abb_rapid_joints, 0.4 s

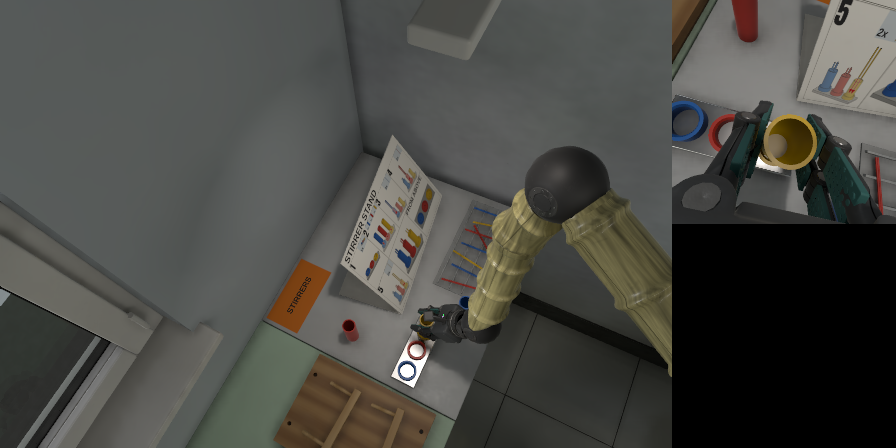R joints 114 26 3 117 -4 36 -24, 681 -340 89, 57 1 -82, 2 -100 0, 34. Torso joints 803. Base. Camera 528 32 1467, 33 -34 -88, -86 -49 -13
MoveAbsJ [114.2,25.6,2.9,117.3,-3.9,36.4,-23.8], vmax, fine, tool0;
g_MoveTo 34.4;
Set_torso [802.7];
Set_base [0.0,0.0,0.0];

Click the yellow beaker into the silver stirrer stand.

MoveAbsJ [113.2,25.7,3.3,116.8,-3.9,36.7,-23.9], vmax, fine, tool0;
g_MoveTo 24.9;
Set_base [0.1,0.0,0.0];
